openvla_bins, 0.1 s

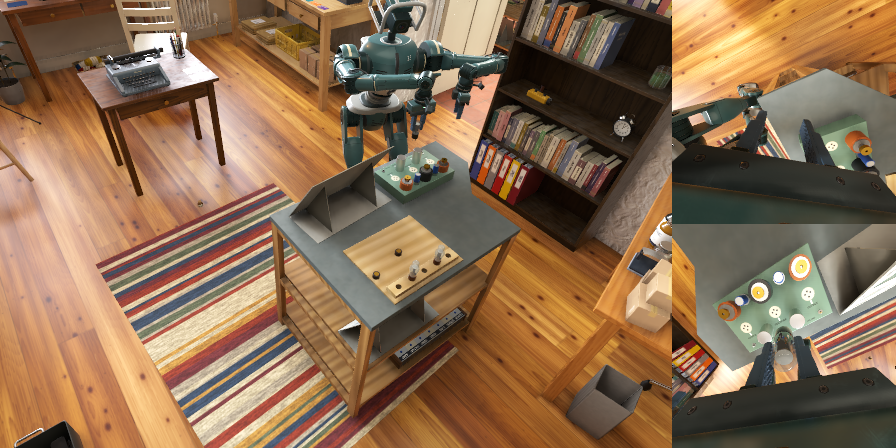R 338 -405 1851, -5 70 71, -93 23 -30, 29. L 577 -526 2099, -4 71 70, 1 70 -71, 47. Base. Camera 1282, 5 -71 -70

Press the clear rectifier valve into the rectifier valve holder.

135 138 141 129 116 117 50 128 128 128 128 128 128 110 128 128 128
